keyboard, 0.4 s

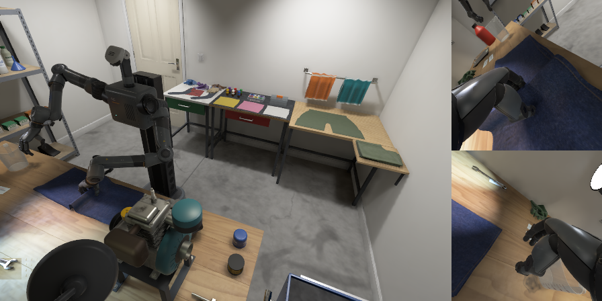R -1054 771 1020, 0 100 1, -47 1 -88, 51, tips 17 13 123, 27 80 125, 6 80 124, -16 80 121. L -702 939 863, 0 100 -1, 93 0 -36, 26, tips 17 -26 123, 25 -66 124, 6 -71 124, -15 -71 121. Base. Camera 956, 3 57 82, 100 -6 0

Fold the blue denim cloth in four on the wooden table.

L> r2 z15 thumb 0 -1 0 index 0 1 0 middle 0 1 1 ring 0 1 0
